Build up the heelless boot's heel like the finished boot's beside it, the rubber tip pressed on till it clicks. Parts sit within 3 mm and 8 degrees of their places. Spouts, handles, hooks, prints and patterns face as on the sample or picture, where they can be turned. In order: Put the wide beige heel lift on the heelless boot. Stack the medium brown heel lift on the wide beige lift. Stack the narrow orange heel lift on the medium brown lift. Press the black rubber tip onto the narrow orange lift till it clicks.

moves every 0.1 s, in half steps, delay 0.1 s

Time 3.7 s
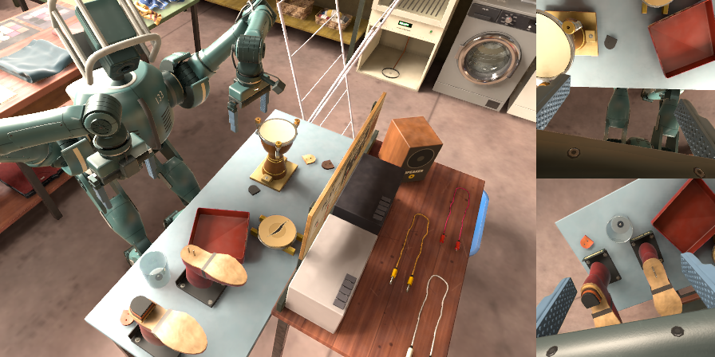C548 R435663382500600500566500575110e362624373 L502667452500600501434500425110e506626525

B508493500
B508493501
B508493501
B507493500
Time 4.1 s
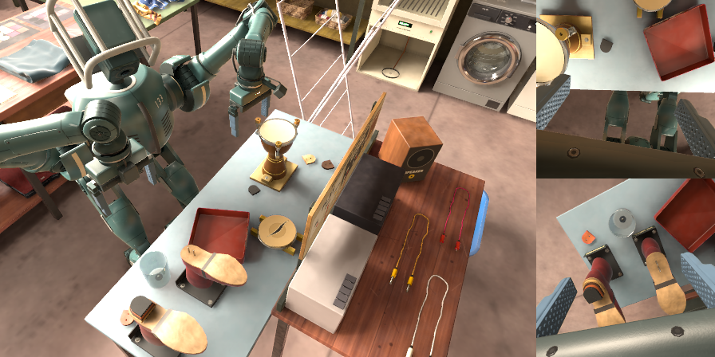C548 R436663378500600500566500575110e363624369 L502667448500600501434500425110e507626521

B507494500
B506495500
B506495500
B505495500
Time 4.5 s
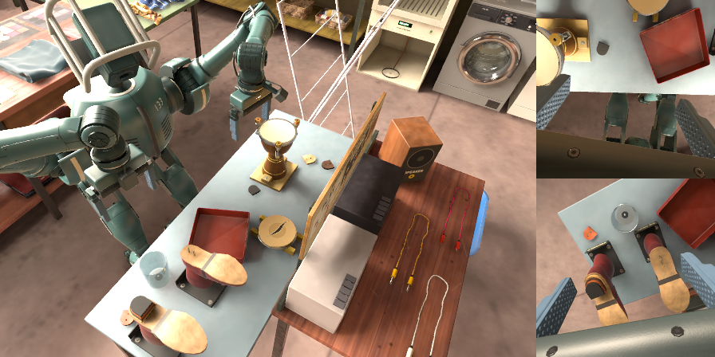C548 R437663374500600500566500575110e364624365 L503667444500600501434500425110e508626517

B505496500
B504496500
B504497500
B503497500
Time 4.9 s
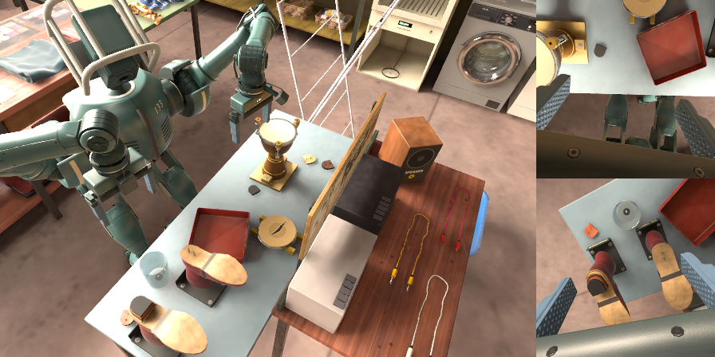C548 R437663372500600500566500575110e364624362 L503667441500600501434500425110e508626514

hold
B501499500
hold
hold
